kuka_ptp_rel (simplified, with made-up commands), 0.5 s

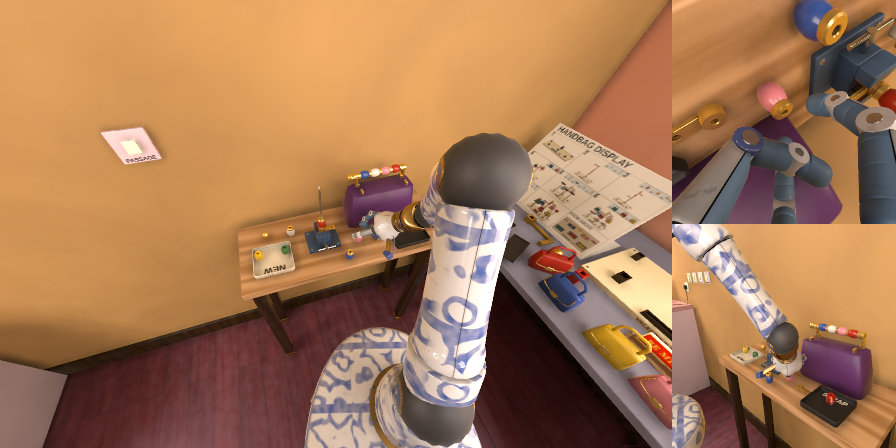R joints 5 28 -10 122 76 46 -137, 520 56 50, 35 58 -74, 36 64 68, 43, tips 0 28 102, 26 15 147, -26 15 147. Torso joints 453. Camera 18 150 674, 66 -1 -76, -1 -100 0

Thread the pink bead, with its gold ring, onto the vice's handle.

PTP_REL {A1 1.27, A2 4.62, A3 1.50, A4 0.05, A5 4.76, A6 -1.20, A7 -6.37}
